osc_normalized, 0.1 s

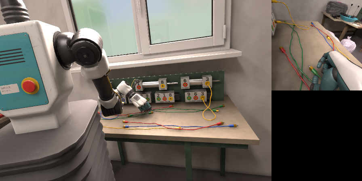R 456 -388 30, 21 -37 -91, -86 -51 0, 13, tips 17 27 106, 18 67 108, 7 44 74, -10 40 66, -21 39 59. Base. Camera -523 -315 478, 96 -1 -29, -6 -99 -14

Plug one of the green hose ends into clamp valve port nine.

[-0.016, -0.029, -0.050, -0.018, -0.003, -0.027, 0.72, 0.000, 0.000, 0.000, 0.000, 0.000, 0.000, 0.000, 0.000, 0.000, 0.000, 0.000, 0.000, 0.000, 0.000, 0.000, 0.000, 0.000, 0.000]
